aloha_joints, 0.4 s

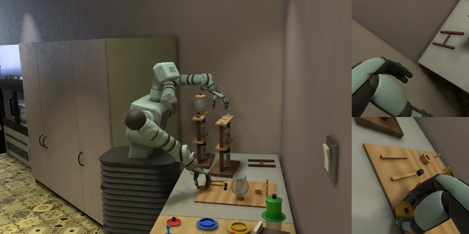R joints 56 109 -80 135 40 -25 67, 390 -338 23, 0 0 -100, 92 38 0, 23, tips 12 20 104, 18 56 106, 3 56 105. L joints 91 125 -61 130 126 -68 38, 412 358 284, 0 0 -100, -97 23 0, 69, tips 13 1 104, 18 -80 105, 3 -79 105. Torso joints 161. Base. Camera 626 -1990 697, -21 96 -20, 98 20 -3
[1.592, 2.187, -1.067, 2.261, 2.205, -1.182, 0.662, 0.85, 0.013, 0.001, 0.104, 0.018, -0.080, 0.105, 0.003, -0.079, 0.105, 0.973, 1.901, -1.389, 2.362, 0.695, -0.444, 1.161, 0.28, 0.012, 0.020, 0.104, 0.018, 0.056, 0.106, 0.003, 0.056, 0.105, 0.161, 0.000, 0.000, 0.000]

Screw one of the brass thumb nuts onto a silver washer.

[1.592, 2.186, -1.067, 2.260, 2.204, -1.182, 0.662, 0.85, 0.013, 0.001, 0.105, 0.018, -0.080, 0.105, 0.003, -0.079, 0.105, 1.050, 1.930, -1.331, 2.374, 1.002, -0.484, 0.937, 0.10, 0.013, 0.030, 0.102, 0.018, 0.049, 0.104, 0.003, 0.053, 0.104, 0.161, 0.000, 0.000, 0.000]
